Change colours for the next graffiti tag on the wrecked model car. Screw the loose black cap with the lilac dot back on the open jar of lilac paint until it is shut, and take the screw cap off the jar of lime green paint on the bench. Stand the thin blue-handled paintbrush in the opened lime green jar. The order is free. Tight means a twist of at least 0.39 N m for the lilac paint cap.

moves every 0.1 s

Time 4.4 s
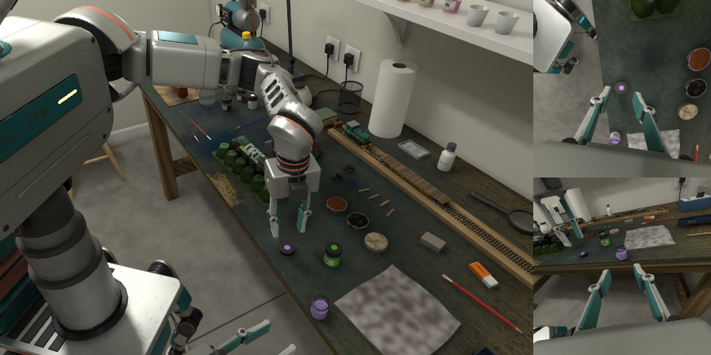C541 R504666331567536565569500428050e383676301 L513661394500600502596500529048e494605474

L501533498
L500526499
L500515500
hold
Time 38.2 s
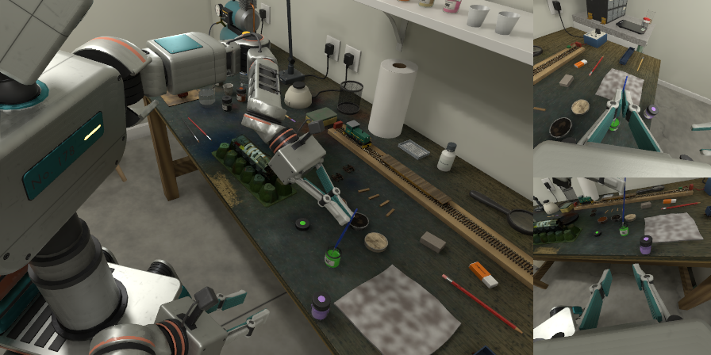C541 R492661344557553563574500433047e398659250 L539641384562550440430500428002e489606507

L498513502e498507503
L499506501e499503502
Le500500501
L500501500
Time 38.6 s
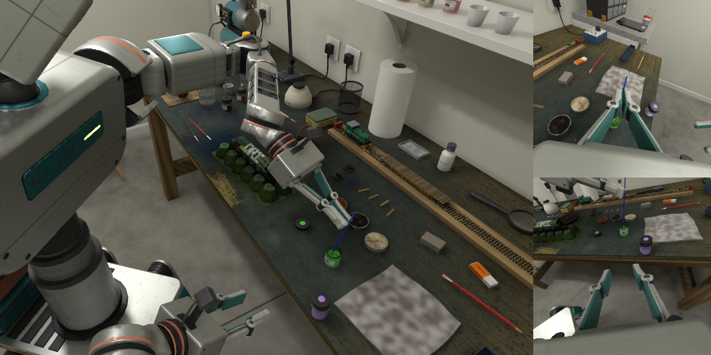C541 R492661344557553563574500433047e398659250 L539644384562550440430500428002e489608507

hold
L500500500500500500540
L500500500500500500540
L500500500500500500540
L500500500500500500540
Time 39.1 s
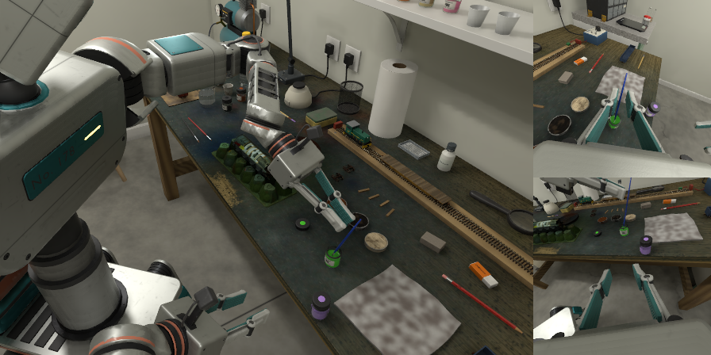C541 R492661344557553563574500433047e398659250 L539644384562550440430500428031e489608507

L500500500500500500519
hold
L500500500
hold
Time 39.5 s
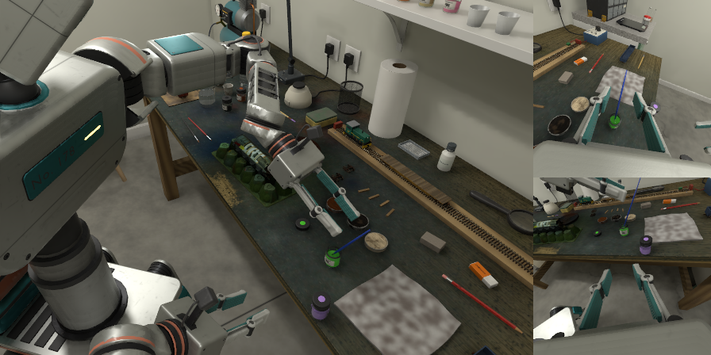C541 R492661344557553563574500433047e398659250 L539644384562550440430500428050e489608507

L498497501
L492485507
L485471515
L479458521
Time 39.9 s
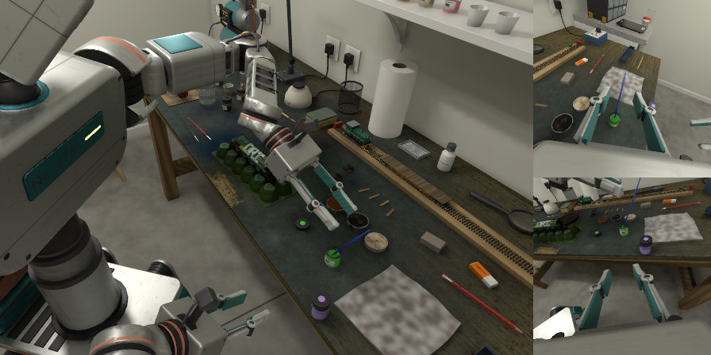C541 R492661344557553563574500433047e398659250 L536639386562550440430500428050e488605510

L477454523e483474523
L479459520e484477520
L484469516e487482514
L491483509e492490509
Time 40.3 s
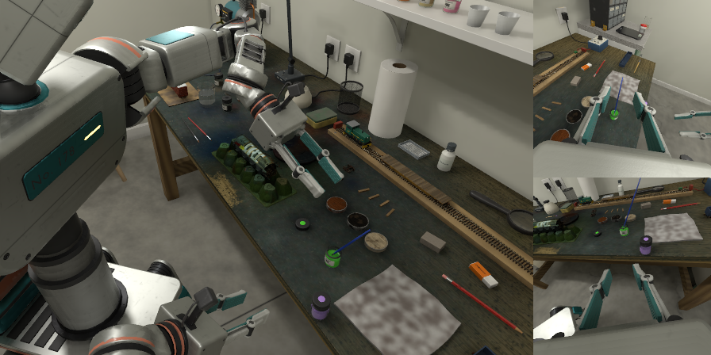C541 R492661344557553563574500433047e398659249 L529624394562550440430500428050e482597517

hold
L499498500
hold
hold
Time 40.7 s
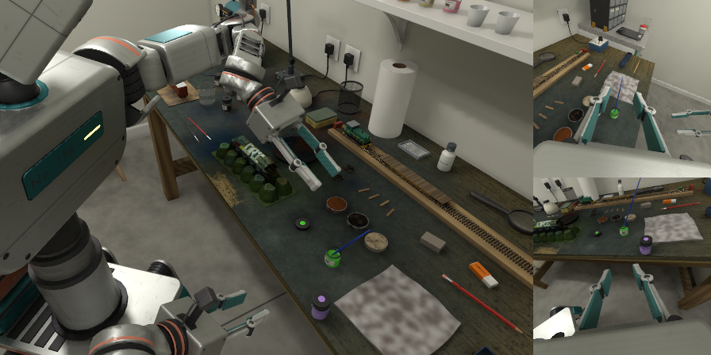C541 R492661344557553563574500433047e398659250 L528622395562550440430500428050e481596518

L500500500
hold
hold
hold
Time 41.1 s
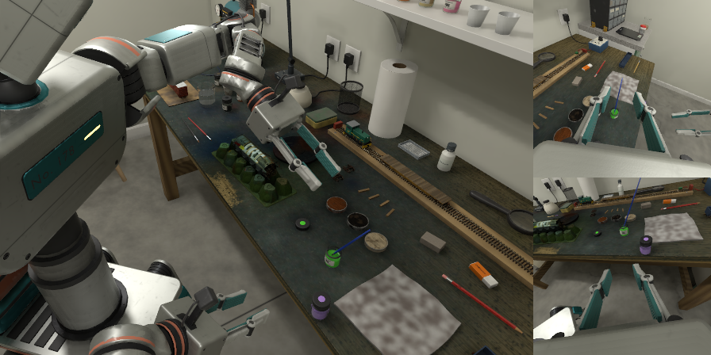C541 R492661344557553563574500433047e398659250 L528622395562550440430500428050e481596518

hold
hold
hold
hold
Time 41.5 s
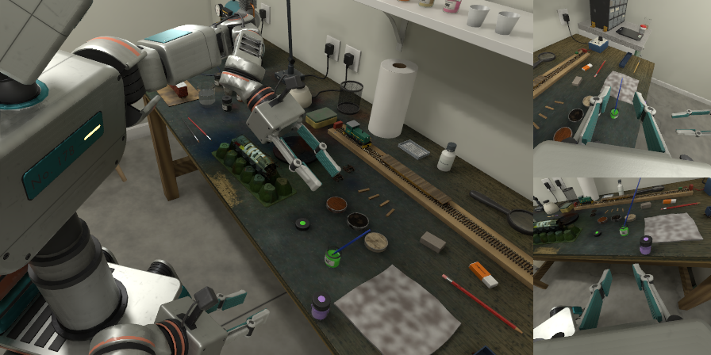C541 R492661344557553563574500433047e398659250 L528622395562550440430500428050e481596518

hold
hold
hold
hold
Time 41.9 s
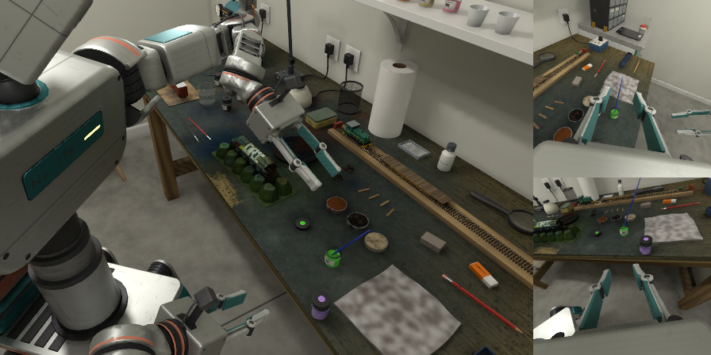C541 R492661344557553563574500433047e398659250 L528622395562550440430500428050e481596518

done
